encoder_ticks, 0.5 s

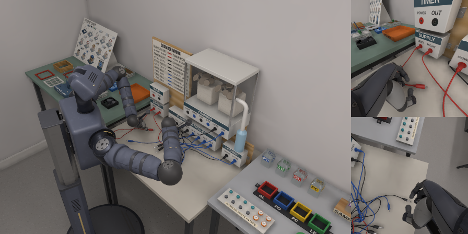R joints 112 63 -106 132 -88 83 -16, 414 -201 1030, 18 60 -78, 0 -79 -61, 9, tips 18 30 106, 18 64 108, 7 43 74, -10 40 66, -22 39 60. L joints 93 35 -138 124 -141 92 19, 452 257 837, 49 -6 -87, -12 -99 0, 9, tips 17 -30 107, 17 -64 108, 6 -43 74, -10 -40 66, -21 -39 59. Torso joints 703. Base. Camera -142 -1209 2133, 39 69 -61, 88 -48 1
3325,2767,838,3549,1051,2989,1865,9,18,30,106,18,64,108,7,43,74,-10,40,66,-22,39,60,3101,2447,476,3457,446,3096,2263,9,17,-30,107,17,-64,108,6,-43,74,-10,-40,66,-21,-39,59,703,0,0,2048

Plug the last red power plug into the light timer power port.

3326,2767,838,3549,1051,2990,1865,9,17,30,106,17,64,108,7,43,74,-10,40,66,-21,39,59,3028,2521,513,3398,275,2998,2068,9,18,-30,106,17,-65,108,6,-44,74,-10,-40,66,-21,-39,59,703,0,0,2048
